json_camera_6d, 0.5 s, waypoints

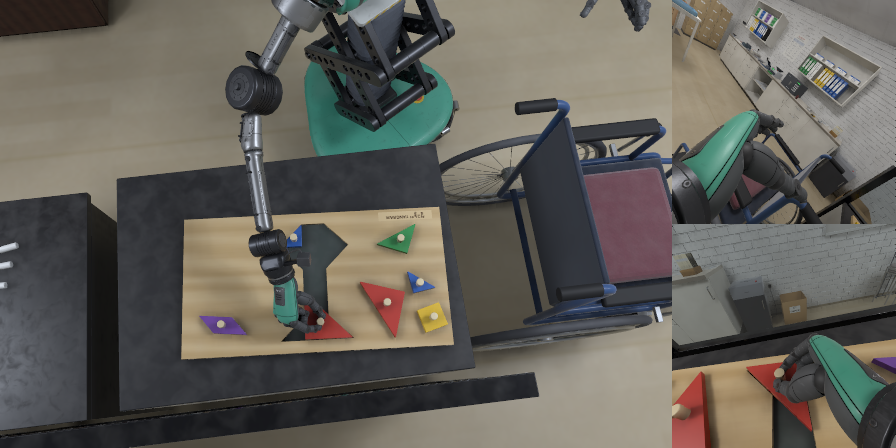R -39 217 1298, 66 42 63, -32 91 -27, 2, tips 15 35 125, 15 61 125, 7 45 63, -10 43 56, -22 41 51. L 593 -443 1232, -24 97 -7, -96 -23 16, 96, tips 15 12 123, 21 -106 124, 4 -106 125, -13 -107 122, -28 -104 102. Camera 1354, 0 -28 -96
{"right": {"position": [-0.039, 0.217, 1.298], "rotation": [0.685, 0.019, -0.729, -0.316, 0.908, -0.274], "gripper": 0.002, "thumb": [0.015, 0.035, 0.125], "index": [0.015, 0.061, 0.125], "middle": [0.007, 0.045, 0.063], "ring": [-0.010, 0.043, 0.056], "little": [-0.022, 0.041, 0.051]}, "left": {"position": [0.593, -0.443, 1.232], "rotation": [-0.144, -0.106, -0.984, -0.960, -0.226, 0.165], "gripper": 0.096, "thumb": [0.015, 0.012, 0.123], "index": [0.021, -0.106, 0.124], "middle": [0.004, -0.106, 0.125], "ring": [-0.013, -0.107, 0.122], "little": [-0.028, -0.104, 0.102]}}

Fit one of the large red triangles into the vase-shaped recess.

{"right": {"position": [-0.038, 0.221, 1.305], "rotation": [0.687, 0.013, -0.727, -0.308, 0.911, -0.275], "gripper": 0.000, "thumb": [0.017, 0.045, 0.122], "index": [0.016, 0.052, 0.122], "middle": [0.007, 0.045, 0.063], "ring": [-0.011, 0.042, 0.056], "little": [-0.021, 0.041, 0.051]}, "left": {"position": [0.593, -0.443, 1.232], "rotation": [-0.144, -0.106, -0.984, -0.960, -0.226, 0.165], "gripper": 0.096, "thumb": [0.015, 0.012, 0.123], "index": [0.021, -0.106, 0.124], "middle": [0.004, -0.106, 0.125], "ring": [-0.013, -0.107, 0.122], "little": [-0.028, -0.104, 0.102]}}
